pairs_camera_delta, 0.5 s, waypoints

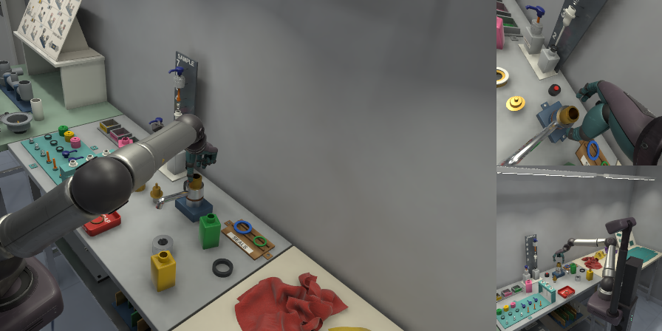R -159 16 1203, -13 82 56, 30 -50 81, 68, tips 15 5 125, 24 88 126, 6 88 126, -10 40 66, -21 39 60. Base. Camera 857, 13 -82 -55

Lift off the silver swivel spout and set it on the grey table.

position x=-6 y=+46 z=+30 rotation rx=-0.5 ry=+0.4 rz=+0.0 grip=-10 thumb thumb_x=+0 thumb_y=+4 thumb_z=+0 index index_x=+0 index_y=-6 index_z=+0 middle middle_x=+0 middle_y=-7 middle_z=+0 ring ring_x=+0 ring_y=+0 ring_z=+0 little little_x=+0 little_y=+0 little_z=+0
